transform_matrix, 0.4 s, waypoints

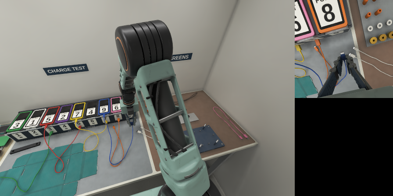R 477 96 88, -1 0 -100, 1 -100 0, 15. Base. Camera 2 114 698, 73 -19 -65, -25 -97 0
matrix: 1.000 0.008 -0.015 0.477 0.008 -1.000 0.002 0.096 -0.015 -0.002 -1.000 0.088; gripper: 0.015
base: 0.000 0.000 0.000

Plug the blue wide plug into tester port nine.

matrix: 1.000 0.005 0.000 0.530 0.005 -1.000 0.005 0.097 0.000 -0.005 -1.000 0.063; gripper: 0.000
